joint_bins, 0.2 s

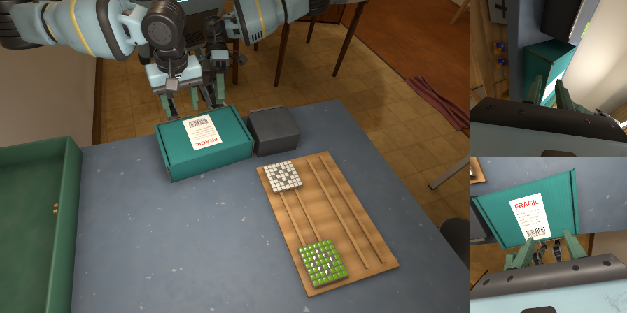R joints 142 37 -97 95 -75 93 64, 543 -188 950, 1 0 -100, -13 -99 0, 57. L joints 130 14 -107 126 23 -80 21, 494 -56 888, 80 -36 -47, 48 -7 87, 27. Torso joints 312. Base. Camera 1023 -318 1404, -51 31 -81, 49 87 2

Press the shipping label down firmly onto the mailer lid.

132 145 127 130 128 136 113 179 138 152 130 138 134 142 120 113 129 128 128 128
